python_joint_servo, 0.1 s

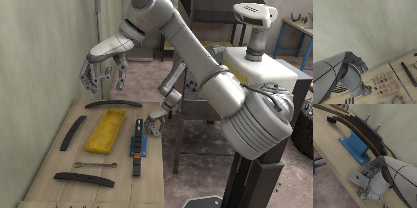R joints -5 76 -36 129 -164 45 -120, 350 -340 17, 0 0 -100, 99 13 0, 50, tips 13 18 134, 25 84 136, 7 84 135, -12 84 132. L joints 96 70 -51 111 85 -97 62, 621 233 623, 0 0 -100, -100 0 0, 49, tips 13 -18 134, 25 -83 135, 6 -83 135, -11 -44 71. Torso joints 814. Base. Camera 624 850 939, -19 -83 -52, -98 19 5
right.servo_j([-0.095, 1.325, -0.632, 2.253, -2.855, 0.791, -2.088])
right.gripper.move(0.050)
right.move_thumb(0.013, 0.018, 0.134)
right.move_index(0.025, 0.084, 0.136)
right.move_middle(0.007, 0.084, 0.135)
right.move_ring(-0.012, 0.084, 0.132)
left.servo_j([1.677, 1.217, -0.893, 1.936, 1.480, -1.695, 1.084])
left.gripper.move(0.049)
left.move_thumb(0.013, -0.018, 0.134)
left.move_index(0.025, -0.083, 0.135)
left.move_middle(0.006, -0.083, 0.135)
left.move_ring(-0.011, -0.044, 0.071)
torso.move(0.814)
base.move(0.000, 0.000, 0.000)

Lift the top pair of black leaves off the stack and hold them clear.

right.servo_j([-0.095, 1.331, -0.629, 2.259, -2.851, 0.793, -2.086])
right.move_index(0.025, 0.083, 0.136)
right.move_ring(-0.011, 0.084, 0.132)
left.servo_j([1.676, 1.215, -0.894, 1.942, 1.479, -1.695, 1.090])
left.move_index(0.026, -0.083, 0.136)
left.move_middle(0.006, -0.084, 0.135)
left.move_ring(-0.011, -0.044, 0.072)
